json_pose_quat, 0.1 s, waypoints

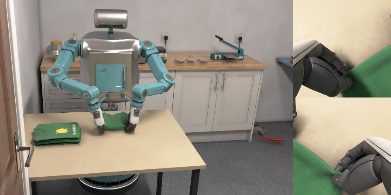R 524 -66 27, -58 19 -79, 82 11 -57, 3, tips 16 40 122, 21 57 124, 4 58 124. L 516 79 26, -54 -24 -80, -82 -5 57, 3, tips 16 -40 123, 21 -58 124, 4 -59 125. Base. Camera 2251 -133 856, -92 16 -35, 16 99 5
{"right": {"position": [0.524, -0.066, 0.027], "rotation": [0.289, -0.654, -0.686, 0.138], "gripper": 0.003, "thumb": [0.016, 0.040, 0.122], "index": [0.021, 0.057, 0.124], "middle": [0.004, 0.058, 0.124]}, "left": {"position": [0.516, 0.079, 0.026], "rotation": [0.283, 0.712, -0.629, -0.132], "gripper": 0.003, "thumb": [0.016, -0.040, 0.123], "index": [0.021, -0.058, 0.124], "middle": [0.004, -0.059, 0.125]}, "base": [0.000, 0.000, 0.000]}

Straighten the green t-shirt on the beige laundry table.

{"right": {"position": [0.520, -0.065, 0.042], "rotation": [0.289, -0.654, -0.686, 0.136], "gripper": 0.000, "thumb": [0.016, 0.049, 0.119], "index": [0.021, 0.051, 0.122], "middle": [0.004, 0.055, 0.123]}, "left": {"position": [0.516, 0.079, 0.041], "rotation": [0.282, 0.712, -0.630, -0.130], "gripper": 0.000, "thumb": [0.016, -0.050, 0.119], "index": [0.021, -0.050, 0.121], "middle": [0.004, -0.055, 0.123]}}
